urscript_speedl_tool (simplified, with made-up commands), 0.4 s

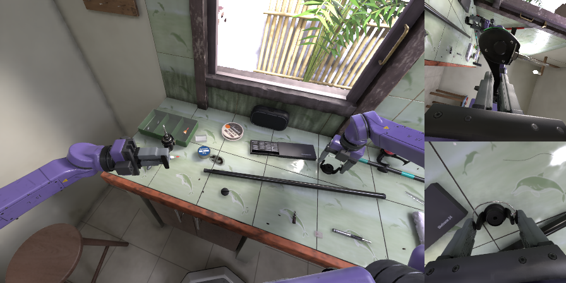R 459 617 397, 0 100 0, 81 -1 -59, 71. L -128 418 294, 100 1 6, 0 -99 13, 14. Base. Head -9 50. Camera 658, 0 77 64, 100 0 0

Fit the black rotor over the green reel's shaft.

right: speedl(in_tool([-0.002, -0.003, -0.202, -0.01, -0.01, -0.70]), a=5)
right: rq_move(90)
left: speedl(in_tool([0.000, 0.000, 0.000, 0.00, 0.00, 0.00]), a=5)
left: rq_move(255)
set_base([0.000, 0.000, 0.000])
set_head([0.00, 0.00])
